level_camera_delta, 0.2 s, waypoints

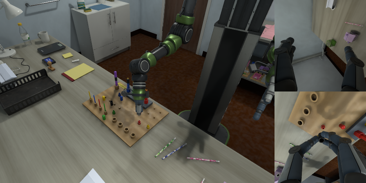R 5 653 610, 0 100 1, 3 -1 100, 5, tips 0 -11 145, 12 10 146, -12 12 147. L 366 369 352, -52 51 -69, 31 86 41, 126, tips 0 75 145, 12 -74 147, -12 -74 147. Base. Camera 775, 0 65 76, 100 1 0

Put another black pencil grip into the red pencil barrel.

R520450590499497499495t500507497i500496498m500494498 L500500500 B499500500
